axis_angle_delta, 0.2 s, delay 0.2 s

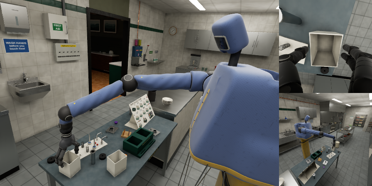R 917 191 118, 0 0 -100, 12 99 0, 107, tips 0 -66 177, 15 64 179, -15 64 179. Base. Camera 250 842 921, 28 -90 -34, -94 -32 8

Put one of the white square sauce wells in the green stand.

position: 0.0 0.0 0.0; gripper: 10.5; thumb: 0.0 0.4 0.0; index: 0.0 -0.2 0.0; middle: 0.0 -0.2 0.0
base: 0.0 0.0 0.0
